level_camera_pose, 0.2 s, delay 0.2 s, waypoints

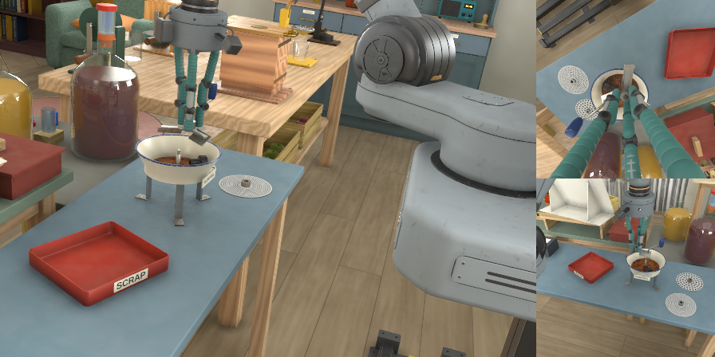R -102 351 1052, -1 100 1, 0 1 -100, 20. Camera 550, 5 39 92, 99 -12 0
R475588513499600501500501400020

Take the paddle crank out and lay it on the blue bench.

R484591493500600500495500400000
